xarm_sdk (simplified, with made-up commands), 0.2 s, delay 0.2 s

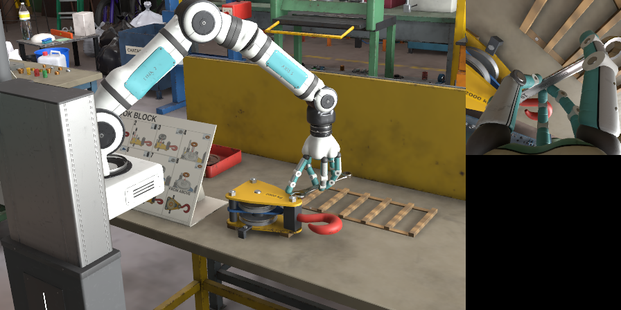R 551 -341 111, 0 0 -100, -23 -97 0, 17, tips 0 -17 146, 89 -29 145, 7 13 146, -11 12 146, -95 -31 143. Base. Camera -907 -1144 833, 74 57 -35, 59 -80 -4
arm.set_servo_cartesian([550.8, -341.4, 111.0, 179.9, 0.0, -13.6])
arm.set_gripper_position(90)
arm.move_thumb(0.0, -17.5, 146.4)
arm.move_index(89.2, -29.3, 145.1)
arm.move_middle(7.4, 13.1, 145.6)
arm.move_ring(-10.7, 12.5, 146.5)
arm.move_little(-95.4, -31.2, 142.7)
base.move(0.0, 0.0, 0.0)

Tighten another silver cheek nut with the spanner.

arm.set_servo_cartesian([548.0, -343.3, 112.0, 180.4, -0.1, -12.1])
arm.set_gripper_position(10)
arm.move_thumb(1.0, 0.6, 135.4)
arm.move_index(89.3, -29.0, 144.8)
arm.move_middle(7.4, -0.9, 139.6)
arm.move_ring(-9.7, -2.5, 139.4)
arm.move_little(-95.3, -31.1, 142.8)
base.move(-0.1, -0.1, 0.0)
